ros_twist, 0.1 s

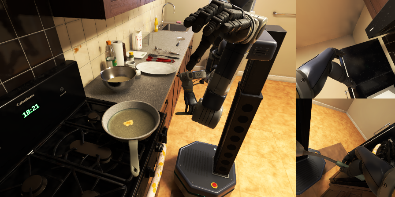R 191 85 853, -2 1 -100, -49 87 2, 9, tips 15 34 124, 22 57 125, 4 59 124, -13 58 120, -27 55 109. L 202 703 1485, 50 73 -47, -1 -54 -84, 96, tips 15 12 123, 21 -106 124, 4 -106 125, -13 -107 122, -28 -104 102. Camera 179 1027 1591, 26 -78 -57, -95 -31 -1

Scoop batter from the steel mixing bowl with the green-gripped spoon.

right_twist: {linear: {x: 0.030, y: 0.009, z: 0.103}, angular: {x: 0.33, y: 0.08, z: -0.55}}
right_gripper: {position: 0.000}
right_thumb: {thumb_x: 0.000, thumb_y: 0.000, thumb_z: 0.000}
right_index: {index_x: 0.000, index_y: 0.000, index_z: 0.000}
right_middle: {middle_x: 0.000, middle_y: 0.000, middle_z: 0.000}
right_ring: {ring_x: 0.000, ring_y: 0.000, ring_z: 0.000}
right_little: {little_x: 0.000, little_y: 0.000, little_z: 0.000}
left_twist: {linear: {x: 0.000, y: 0.000, z: 0.000}, angular: {x: 0.00, y: 0.00, z: 0.00}}
left_gripper: {position: 0.096}
left_thumb: {thumb_x: 0.000, thumb_y: 0.000, thumb_z: 0.000}
left_index: {index_x: 0.000, index_y: 0.000, index_z: 0.000}
left_middle: {middle_x: 0.000, middle_y: 0.000, middle_z: 0.000}
left_ring: {ring_x: 0.000, ring_y: 0.000, ring_z: 0.000}
left_little: {little_x: 0.000, little_y: 0.000, little_z: 0.000}
